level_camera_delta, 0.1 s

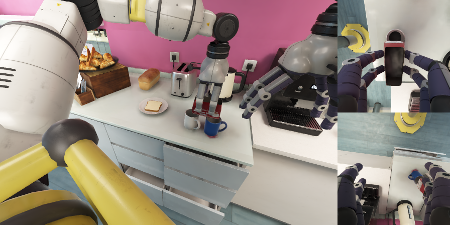R 387 293 378, 0 100 0, -98 0 22, 202, tips 29 -117 235, 29 116 235, -29 116 235, -29 -116 235. L 191 402 580, 0 100 0, 36 0 93, 61, tips 29 43 234, 29 -43 234, -29 -43 234, -29 43 234. Camera 1470, 0 61 79, 100 0 0

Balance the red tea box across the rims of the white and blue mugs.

R500500500 L500505500500500500485t500494499i500509498m500509498r500491498
